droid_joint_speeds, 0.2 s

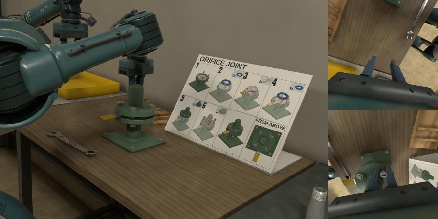R joints 108 -13 -99 64 -69 87 -37, 430 142 134, 1 -2 -100, 93 38 0, 18. L joints 125 86 -86 132 -60 115 -8, 256 332 223, 0 0 -100, -88 -48 0, 40. Torso joints 292. Base. Camera 53 -893 412, 41 87 -28, 91 -40 8

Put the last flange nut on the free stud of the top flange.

[0.06, 0.00, -0.09, -0.02, 0.12, -0.07, 1.32, 0.90, 0.00, 0.00, 0.00, 0.00, 0.01, 0.00, 0.01, 0.63, -0.001, 0.000, 0.000, 0.00]
